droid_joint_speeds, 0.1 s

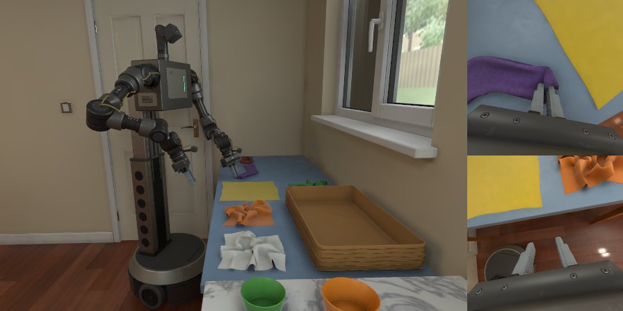R joints 7 66 -37 114 -43 -33 79, 407 -395 898, 40 16 -90, 39 -92 1, 42. L joints 20 2 -55 82 -4 -78 33, 482 0 817, 37 -2 -93, -42 -90 -15, 8. Torso joints 896. Base. Camera 999 -1504 1299, -33 92 -22, 94 33 -2

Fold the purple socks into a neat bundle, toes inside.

[-0.01, 0.01, 0.00, 0.00, 0.01, 0.01, -0.01, 0.62, 0.00, 0.00, -0.01, 0.01, 0.00, -0.01, 0.00, 0.97, 0.000, 0.000, 0.000, 0.00]
